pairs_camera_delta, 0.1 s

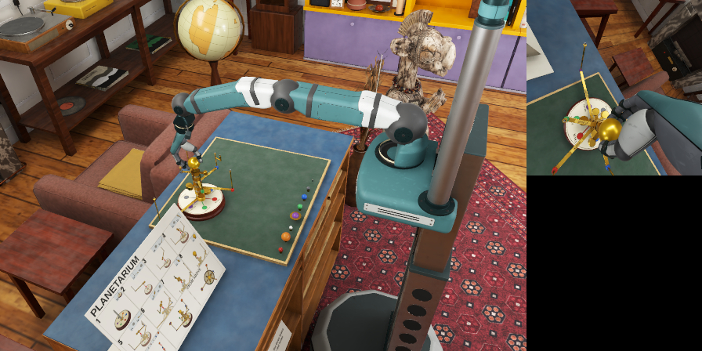R -247 -47 1613, 52 65 55, -85 33 41, 36, tips 15 22 124, 24 73 126, 6 73 126. Base. Camera 1241, -4 -75 -66

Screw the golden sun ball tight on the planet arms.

position x=-1 y=+0 z=+0 rotation rx=-2.8 ry=+22.1 rz=+19.6 grip=-15 thumb thumb_x=+4 thumb_y=+21 thumb_z=-5 index index_x=-2 index_y=-11 index_z=-3 middle middle_x=+0 middle_y=-13 middle_z=-5 | base forward=+0 left=+0 turn_left=+0.0
